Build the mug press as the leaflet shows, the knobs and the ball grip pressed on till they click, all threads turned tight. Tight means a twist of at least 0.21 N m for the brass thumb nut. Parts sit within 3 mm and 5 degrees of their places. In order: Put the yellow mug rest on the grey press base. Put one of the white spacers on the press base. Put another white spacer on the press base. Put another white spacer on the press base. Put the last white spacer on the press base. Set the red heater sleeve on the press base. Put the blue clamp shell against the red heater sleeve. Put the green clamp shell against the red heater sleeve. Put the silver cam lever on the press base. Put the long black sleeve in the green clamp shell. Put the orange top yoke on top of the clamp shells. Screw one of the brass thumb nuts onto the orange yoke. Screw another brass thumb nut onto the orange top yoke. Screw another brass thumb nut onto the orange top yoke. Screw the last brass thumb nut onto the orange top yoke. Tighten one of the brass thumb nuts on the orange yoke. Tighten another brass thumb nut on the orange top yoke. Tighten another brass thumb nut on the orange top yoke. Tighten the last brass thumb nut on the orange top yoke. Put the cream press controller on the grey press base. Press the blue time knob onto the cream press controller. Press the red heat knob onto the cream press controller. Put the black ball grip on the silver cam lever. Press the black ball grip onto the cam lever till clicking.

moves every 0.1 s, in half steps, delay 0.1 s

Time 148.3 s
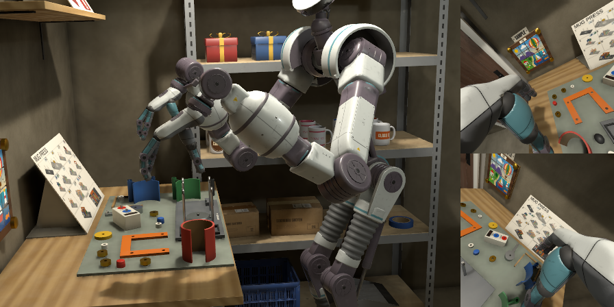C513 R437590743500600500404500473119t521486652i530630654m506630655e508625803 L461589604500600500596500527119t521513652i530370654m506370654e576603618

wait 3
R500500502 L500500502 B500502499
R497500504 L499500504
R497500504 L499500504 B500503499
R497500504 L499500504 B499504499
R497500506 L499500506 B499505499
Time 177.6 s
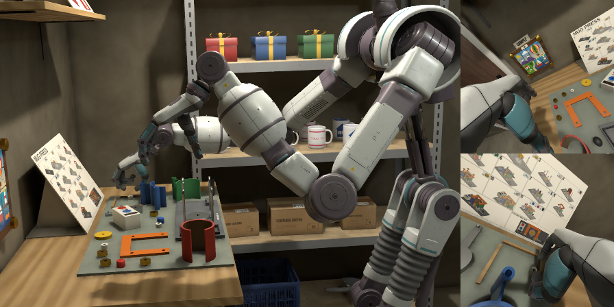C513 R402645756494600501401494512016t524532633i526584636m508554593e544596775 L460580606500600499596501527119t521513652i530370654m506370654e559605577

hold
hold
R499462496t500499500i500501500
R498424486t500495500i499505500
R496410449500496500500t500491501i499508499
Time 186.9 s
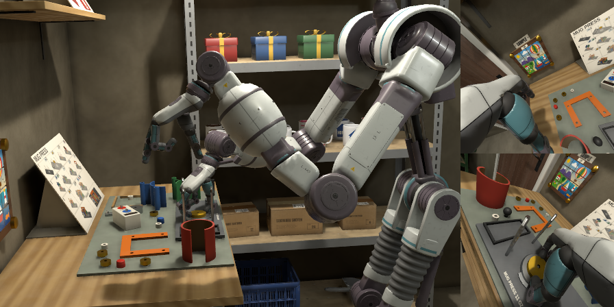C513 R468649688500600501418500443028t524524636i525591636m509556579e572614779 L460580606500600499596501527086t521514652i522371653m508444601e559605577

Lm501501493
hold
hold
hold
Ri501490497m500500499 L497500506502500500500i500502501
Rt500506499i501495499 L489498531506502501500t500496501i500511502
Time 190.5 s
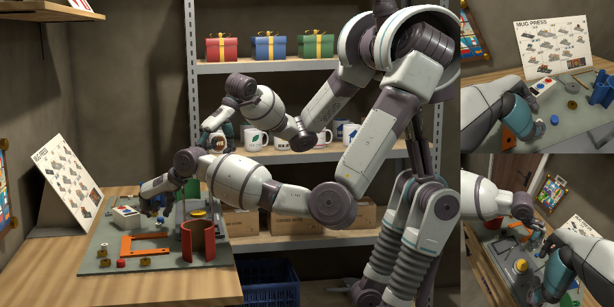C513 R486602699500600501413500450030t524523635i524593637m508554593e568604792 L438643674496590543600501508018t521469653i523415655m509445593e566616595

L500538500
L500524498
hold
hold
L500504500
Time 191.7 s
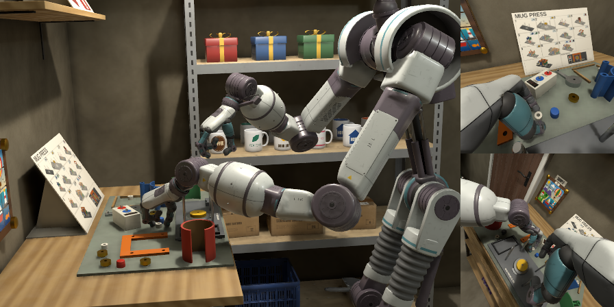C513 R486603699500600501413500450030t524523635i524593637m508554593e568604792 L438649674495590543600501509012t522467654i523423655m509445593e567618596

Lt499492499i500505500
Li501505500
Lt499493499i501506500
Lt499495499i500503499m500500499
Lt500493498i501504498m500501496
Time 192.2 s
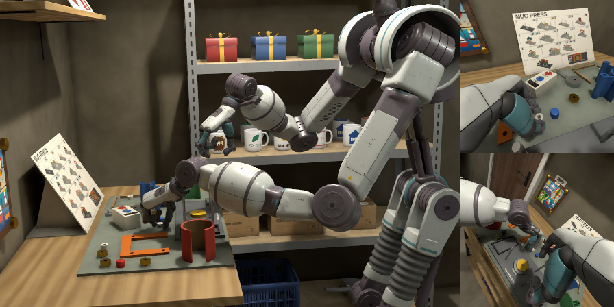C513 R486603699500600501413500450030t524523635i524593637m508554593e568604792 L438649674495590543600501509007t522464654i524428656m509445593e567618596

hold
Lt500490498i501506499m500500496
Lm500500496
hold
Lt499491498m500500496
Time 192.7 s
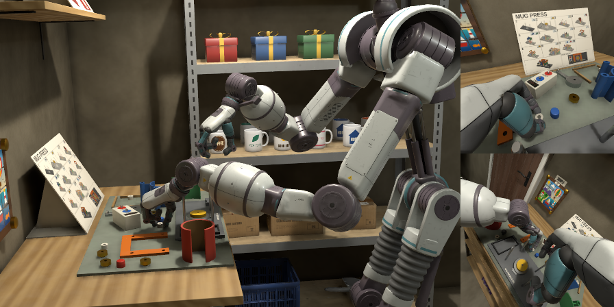C513 R486602699500600501413500450030t524523635i524593637m508554593e568604792 L438649674495590543600501509006t523464654i524428656m509446587e567618596

L498500500
L500476500
L502444500
L506404499500506500500t501493499
L515386494500512500500i501505498e471472465
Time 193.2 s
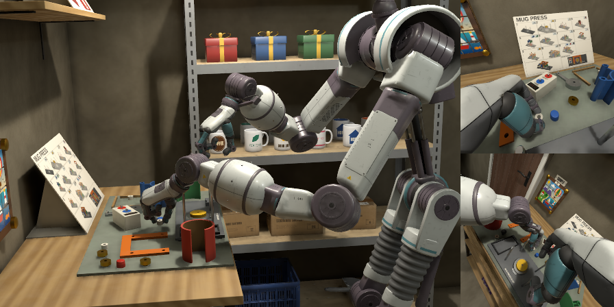C513 R486603699500600501413500450030t524523635i524593637m508554593e568604792 L438644674495590543600501509006t521463654i524428656m509446584e567617596

L532380489500524500500m500500501e472464447
L549388484500536498500
L564408480500550498500
L573434478500556498500
L566468480500550498500i500507498
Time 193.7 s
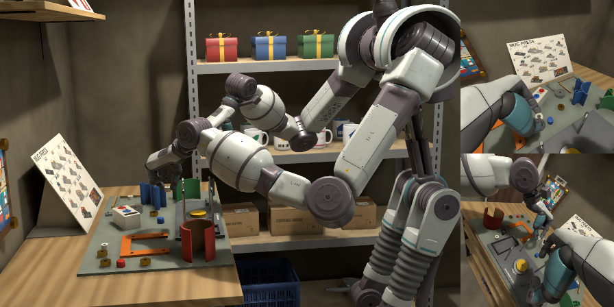C513 R486603699500600501413500450030t524523635i524593637m508554593e568604792 L451615671507591542598502480005t522462654i524427655m509446584e561607579

L549486484503540496500t500493498
L528500492503524496500i501507498m500499499
hold
L502502500t500494499
Li501506499
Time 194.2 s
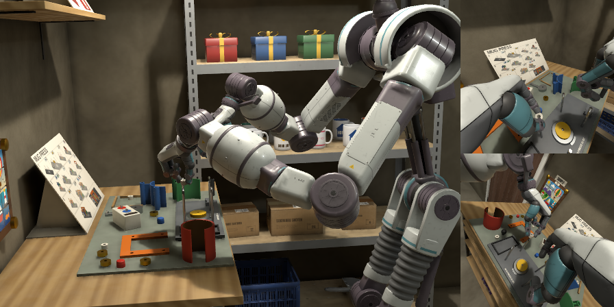C513 R486603699500600501413500450030t524523635i524593637m508554593e568604792 L460612668517590540591502458006t522462654i524427655m509445584e562605574

Lm500501501
L498506500
L496510501
L493512503
L495512503
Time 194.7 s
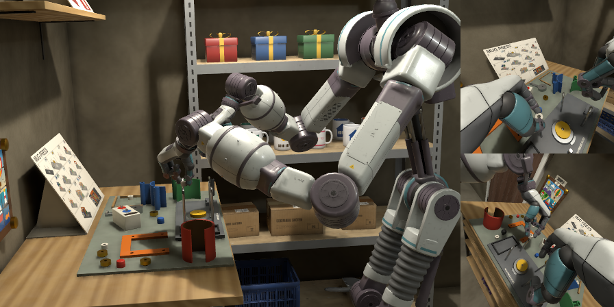C513 R486603699500600501413500450030t524523635i524593637m508554593e568604792 L459614668517590540591501458005t522462654i524427656m509446585e562605574

L498512502
L500516500
L500524498
L500534498
L500550500
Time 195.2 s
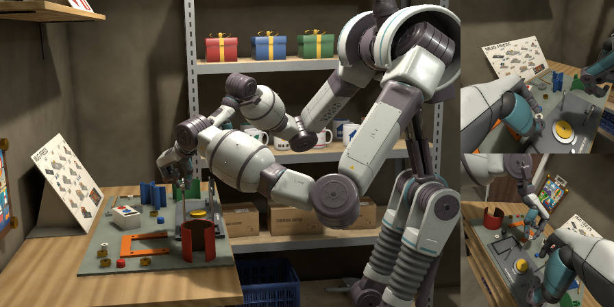C513 R486602699500600501413500450030t524523635i524593637m508554593e568604792 L459617668517590540591501458005t522462654i524427656m509446585e563606575

L500562500
L502574500
L502574500
L500574500
L500570500
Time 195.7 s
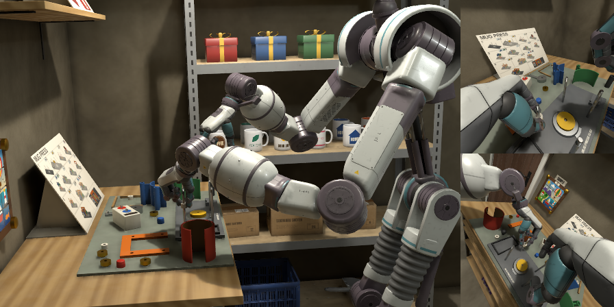C513 R486603699500600501413500450030t524523635i524593637m508554593e568604792 L459633668518590540591501458005t522462654i524427656m509446585e567611576

L500556500
L500540500
L502522500
hold
hold
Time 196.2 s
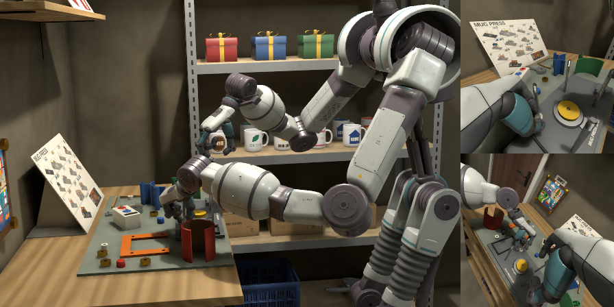C513 R486602699500600501413500450030t524523635i524593637m508554593e568604792 L459646668517590540591501458005t522462654i524427656m509446585e571613578

L500502498498500500500
hold
R499500504 Lt501496499i501505498
R498494524 L500500500t500499500i500502500
R496490548 L500498500t500501500i500499500
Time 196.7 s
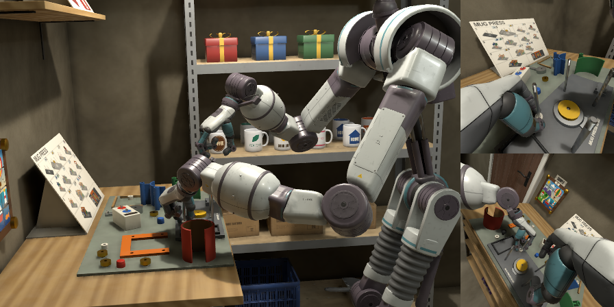C513 R486603699500600501413500450030t524523635i524593637m508554593e569604792 L459646668518590539591501458005t522462654i524427656m509446585e570613578

R494496560
R495506558 L498494500t500501500i500499500
R498508536 L487476492500496500500t500501500i500499500
L469460479500490500500t500503500i500497500
R498500500 L438456457500482500500t499505499i499493499m500500503
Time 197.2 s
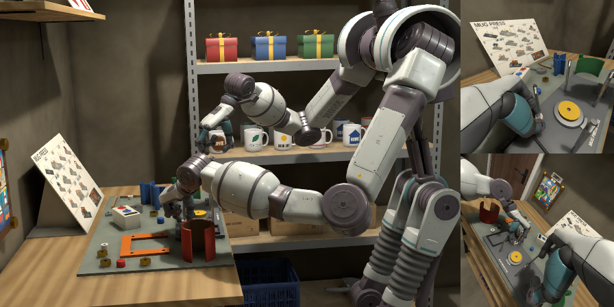C513 R485602711500600500414500450030t524523635i524593637m508554593e574600801 L458644668517590539591501458008t522464654i524425656m509446585e570613578

L411464439500476500500t500507499i499491499m500501504
L392472428500472500500t500506499i499492499m500500506
L389482425500470500500t500502500m500500503
L391494425500470502500m500500503
L389500425500468502500t500498500m499499502
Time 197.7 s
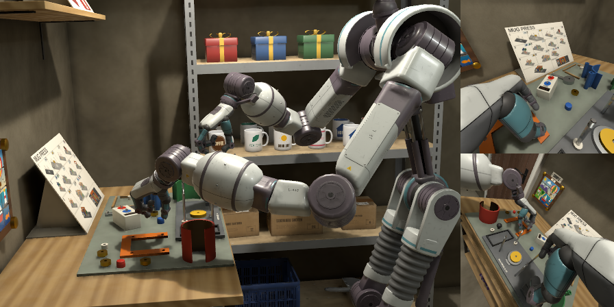C513 R485603711500600501413500450030t524523635i524593637m508554593e574600801 L436635653509590542598500478020t522471653i523415655m509446590e560606579

L391508425498468502500
L393516426498468502500i500501500m500499501
L411532439498474502500m500500501
L433540454498480502500
L463530476498488502500
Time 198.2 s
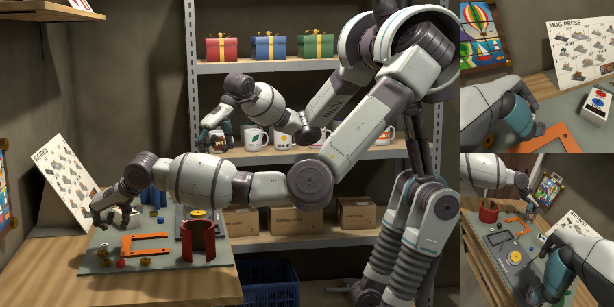C513 R485603711500600501413500450030t524523635i524593637m508554593e574600801 L407639633498590544600500505019t522469653i523415655m508446593e545596587

L485510491
hold
R502500500
hold
hold
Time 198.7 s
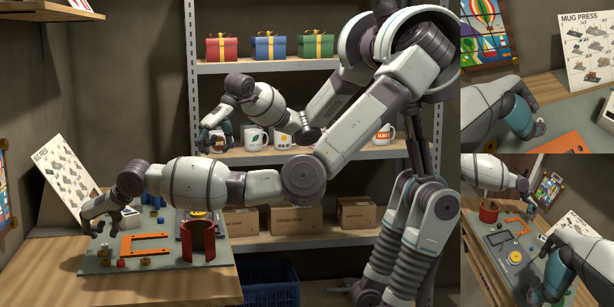C513 R485602711500600501413500450030t524523635i524593637m508554593e574600801 L403642631496590543600500508018t522469653i523415655m508446593e544596588

L500502500
L500502500
hold
hold
hold
L500518502
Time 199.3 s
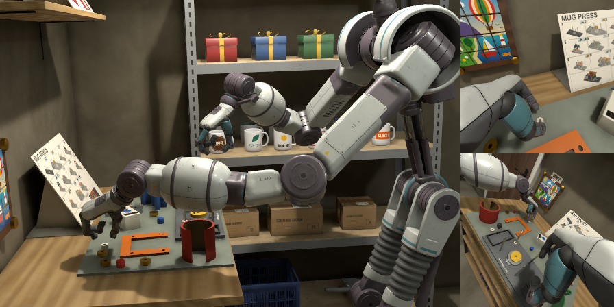C513 R485603711500600501413500450030t524523635i524593637m508554593e575600801 L403642631496590543600500508018t522469653i523415655m508446593e544596588

L501534504500500502500
L502542502
L500536500
L498520500
hold
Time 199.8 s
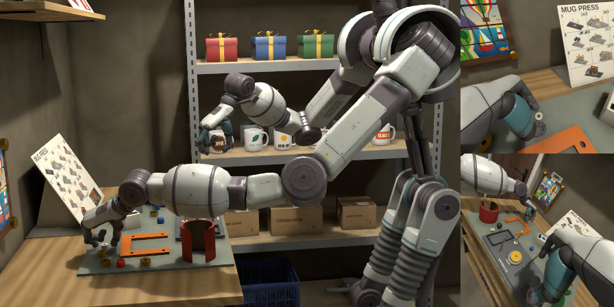C513 R485602711500600501413500450030t524523635i524593637m508554593e574600801 L403649632495590543600501508019t522470653i523415655m508446593e545597590

L502506500t499499500
hold
Lt499499500i500502500
Lt499496500i500505500
Li500505500
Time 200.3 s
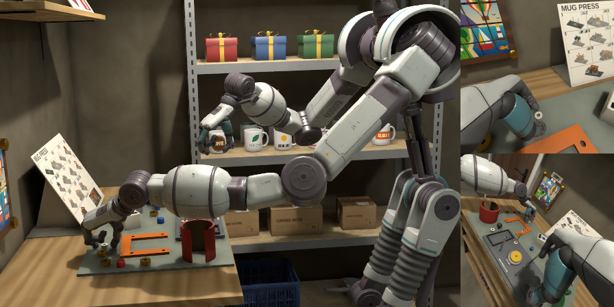C513 R485603711500600501413500450030t524523635i524593637m508554593e575600801 L404649632495590543600501508017t522468653i523416655m508446593e545597590

Lt499496500i500506500
L498506500t499495500i500506500
Lt500495500i501506500
Lt499493500i501506500
Lt499492499i501506500
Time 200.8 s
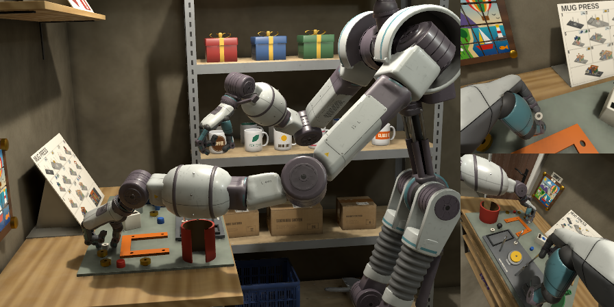C513 R485602711500600501413500450030t524523635i524593637m508554593e575600801 L404649632496590543600501508012t522467654i524424655m508446593e545597590

Lt499491499i500506500
Lt499493499i500504500
Lt500492498i501504498m500500499
Lt500491498i501505498m500500496
Lt500489497i501506498
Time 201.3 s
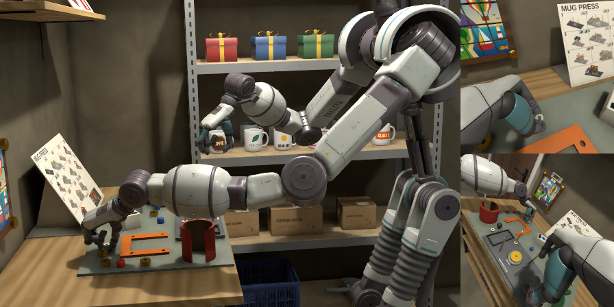C513 R485602711500600501413500450030t524523635i524593637m508554593e575600801 L404649632496590543600501508007t522465654i524430655m508446592e545597590

Lm500500496
Lm500500496
hold
Lt499490498m500500496
L498502500
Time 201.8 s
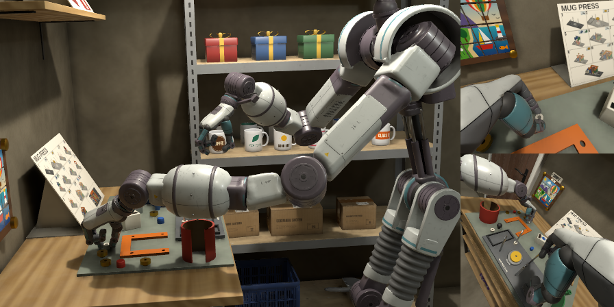C513 R485602711500600501413500450030t524523635i524593637m508554593e575600801 L404649632496590543600501508006t522464654i524430655m508446586e545597590

L500478500
L506448503500502500500e504494476
L520414511500506500500t502492498
L541402521500512500500t502493499i501506498m500500501
L566408531500520500500i501507498
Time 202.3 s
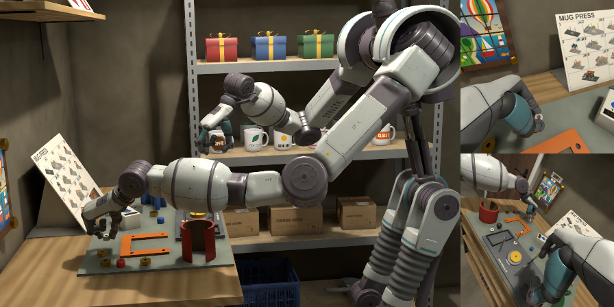C513 R485602711500600501413500450030t524523635i524593637m508554593e574600801 L405640633496590543600501507005t520463654i524429656m508446583e546597586

L582420542500526498500t502492499
L595434548502528498500m500500499
L603446551502530498500
L607458552502534498500
L609466554501534496500
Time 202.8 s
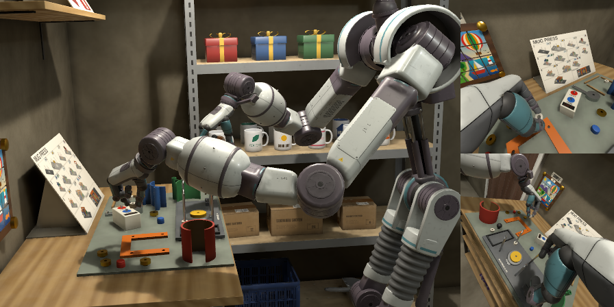C513 R485603711500600501414500450030t524523635i524593637m508554593e575600801 L426620643504591542599502487005t521462654i524428656m508445584e554600576

L610474557501534496500e529508472
L612478559501534496500
L614482557503536496500
L614490557503536496500
L612494557500536498500
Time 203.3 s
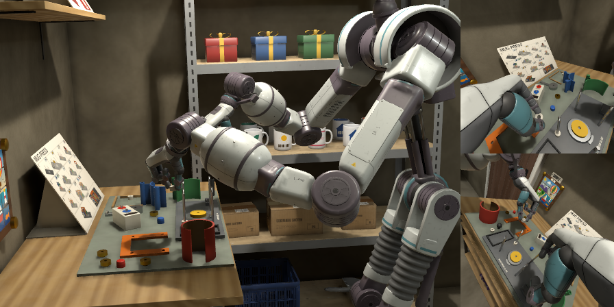C513 R485602711500600501413500450030t524523635i524593637m508554593e575600801 L455613657516591539591502459005t521462654i524428656m508445583e562603570

L608498556500534498500
L590502547501528496500
L567508533501520496500
L538506518502512498500
hold
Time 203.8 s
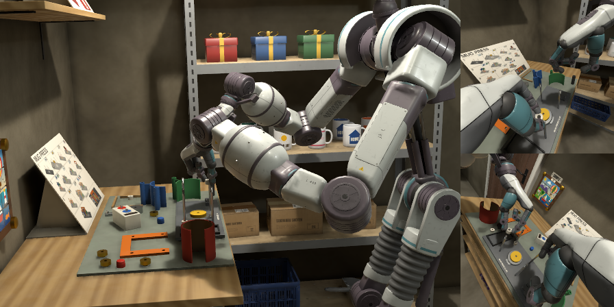C513 R485602711500600501413500450030t524523635i524593637m508554593e575600801 L481613670526591533577501437005t521462654i524428656m508445583e569607568

Lt502494498i501507498
Lm500500501
L500502502500500498500
L498504502
L495508503
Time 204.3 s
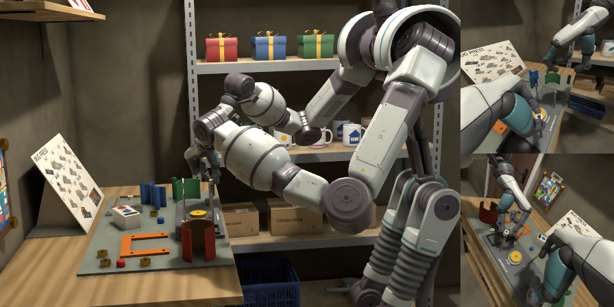C513 R485602711500600501413500450030t524523635i524593637m508554593e575600801 L482613670527590533577501436005t522463654i524428656m508446584e569607568

L493510503
L496512501
L498512500
L500516500
L500524500
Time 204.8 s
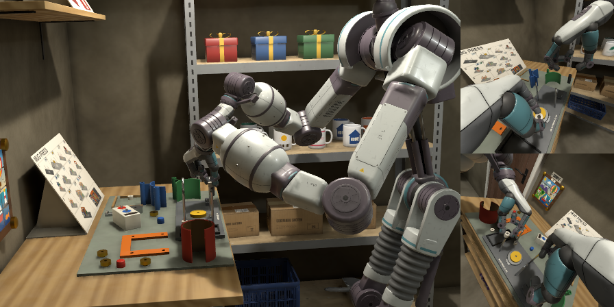C513 R485603711500600501413500450030t524523635i524593637m508554593e575600801 L481615671527590533577501436005t522463654i524428656m508445584e569607569

L500536500
L502550500
L500562500
L500570500
L500574500
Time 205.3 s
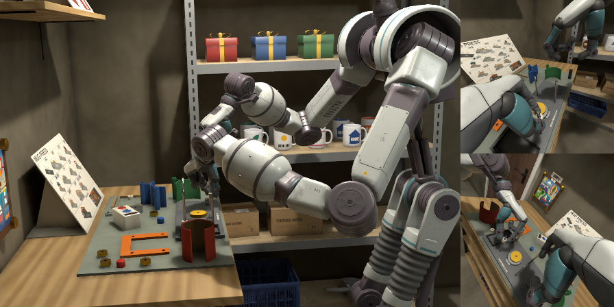C513 R485603711500600501413500450030t524523635i524593637m508554593e575600801 L481626671527590533577501436005t522463654i524428656m508445584e572610570

L500572500
L502568500
L502556500
L500540500
L500520500
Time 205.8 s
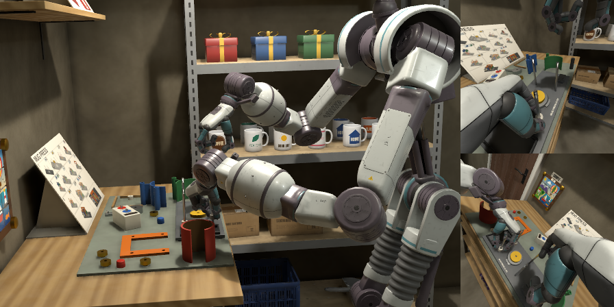C513 R485603711500600501413500450030t524523635i524593637m508554593e575600801 L481644671527590534577501436005t522463654i524428656m508445584e578615572

L500508498
hold
hold
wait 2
Lt500494499m500500501
L502500500
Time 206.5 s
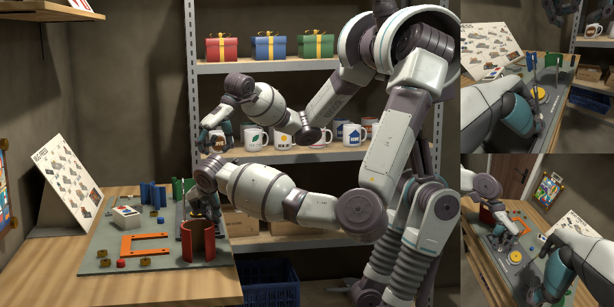C513 R485603711500600501413500450030t524523635i524593637m508554593e575600801 L481646671527590534577501436005t522463654i524428656m508445584e578615572

hold
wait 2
Rt500499501i499502502
Rt500493508i498509510
Rt501481516i497522516
Rt500471516i498529513
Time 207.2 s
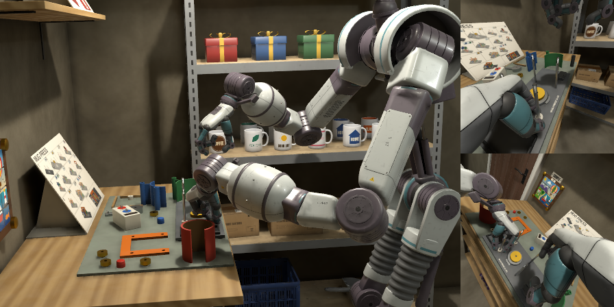C513 R485603711500600501413500450034t524521638i523597641m508554593e575600801 L481646671527590533577501436005t522463654i524428656m508445585e578615572

Rt498473508i500523505
Rt497483500i501512499
Rt498492498
hold
hold
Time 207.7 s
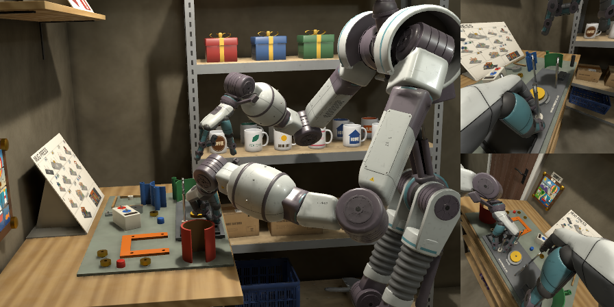C513 R485603711500600501413500450083t522488652i522627653m508554593e575600801 L481646671527590533577501436005t522463654i524428656m508445585e578615572

hold
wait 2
R471496516496504499500t500508501i500496501 L500500500t500497499i500503499
R444494531492508497500t500512501i500493501 L500498500t501500500i500501500
R422496544489512494500t499514501i499491500 L498496500t500501500i500499500
R418502545489512494500t499512500i499493499 L498492500
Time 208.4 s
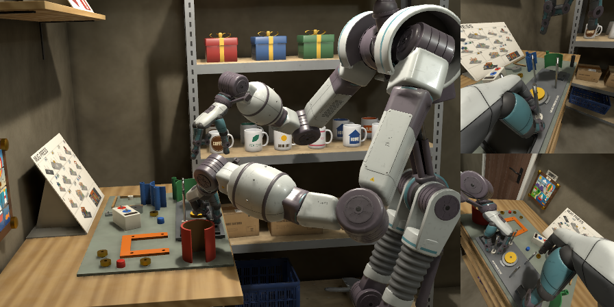C513 R476602716502600496411500454067t522498653i522618656m508554593e572599801 L481645671527590533577501436007t522464654i524427656m508445585e578615572

R415504547489512494500t500511500i500494498 L500472500t500501500i500499500
R417506547488512496500t500511500i500494499 L502444500498500500500t500501500i500499500
R418508545488514496500t500511500i500492500 L502408498495496503500t500505500i499495500
R417512547488514496500t500511500i500491500 L507384497493494505500t500507499i499490499m500500503
R417514547488514498500t500511500i500490500 L513370496486488510500t500504499i499492499
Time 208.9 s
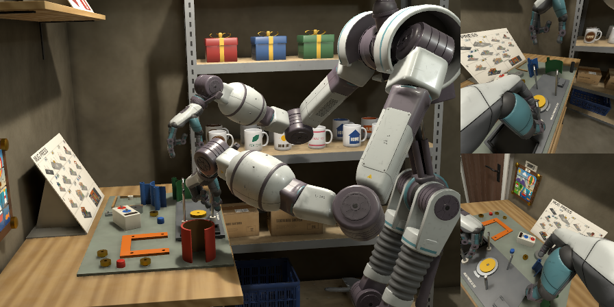C513 R454603728507599485407501464044t521515653i521605655m508554593e565597797 L481628670524592532578501438014t521469654i523422656m508445586e574611569

R419518547488512498500t500509500i500489500 L521372493479482515500t500500499m500500503
R420520546488512498500t500509500i500489500 L530388491468474521500t500497500m500500503
R420520546490514498500t500508500i501489500 L534410489462468522500t500497500
R420526546490514498500t500503500i501493500 L532444491460470520500m500500503
R421530546490512498500t501502499i501495499m500500499 L525474494467474515500
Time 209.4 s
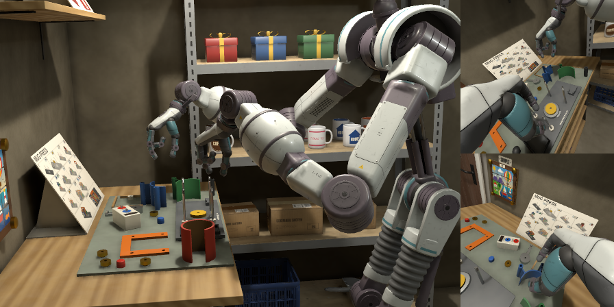C513 R436607738507596475404501474024t521528653i522590655m509554593e558596793 L487604667505599512589501455016t521467653i523417655m508446590e568605566

R422536544490512498500t500498500i500499500m500500501 L513494496478486509500t500499500m500500502
R422536544490512500500t500502500i500497500
R424542540490512500500t500503501m500500501
R429548539490512500500 L500502500500500498500
R435556536492512501500t500507499i501493499m500500498
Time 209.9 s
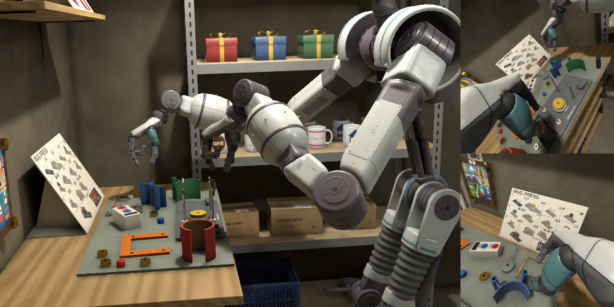C513 R416617749507593464401501483020t522530653i523586654m509554593e549593786 L489602666499600500593501463014t522466653i523417655m509446592e564603567

R439564537492510501500t500501500i500500501m500501500
R448574530494508501500t500505499i500497500m500500499
R458580523496508501500t499498500i499502500m500500501
R471582514498506502500
R485576508i500502500
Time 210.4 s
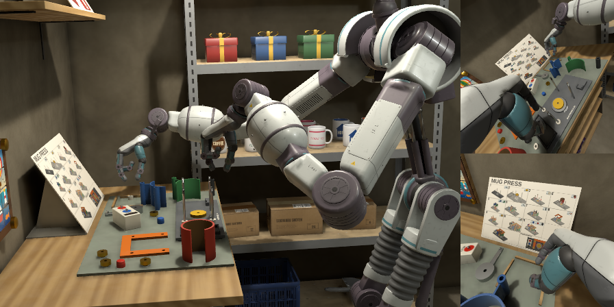C513 R402634756505590457400501490015t521533653i523583654m509554593e539589777 L489602666499600500593501463014t522466653i523417655m509446592e563603568

R493548503
hold
hold
hold
hold
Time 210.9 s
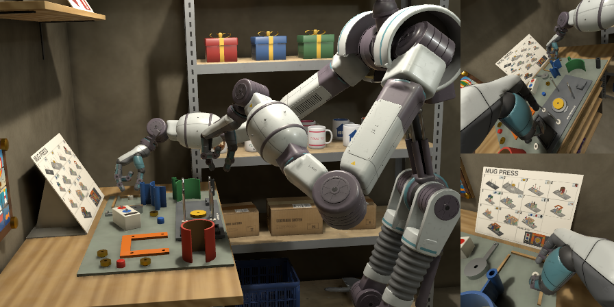C513 R401642757504590457400500491017t521531653i523584654m509554593e537589774 L489602666499600500593501463014t522466653i523417655m509446592e563603568

hold
R502518500
R504534503500502500500
R502542500
R498532500
R498518500
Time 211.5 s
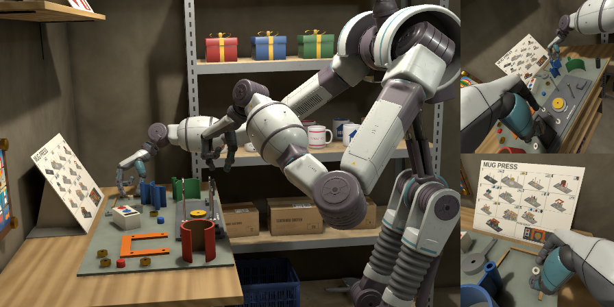C513 R402648757504590457400500492018t521531653i523584654m509554593e537591772 L489602666499600500593501463014t522466653i523417655m509446592e564603568

R502508500
R502506500
hold
Rt500500501
Rt500504500i500497500
hold
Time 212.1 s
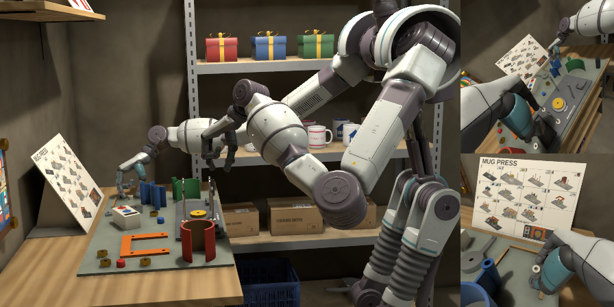C513 R401650757504590457400500492017t522532653i523584654m509554593e537590772 L489602666499600500593501463014t522466653i523417655m509446592e564603568

Rt499505500i500496500
Ri500496500
Rt499505500i500496500 L498500500
Rt499506499i500496500
Rt499507499i500496500
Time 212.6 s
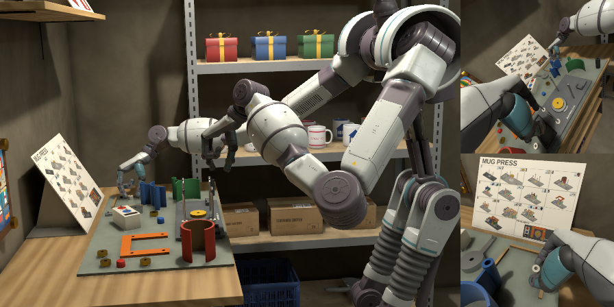C513 R402650758504590457400500492012t522534654i523579655m509554593e537590772 L489602666499600500593501463014t522466653i523417655m509446592e564603568

Ri500496500
Rt499507499i500496500
Rt499507499i500496500
Ri501496500
Rt499504499i500499499
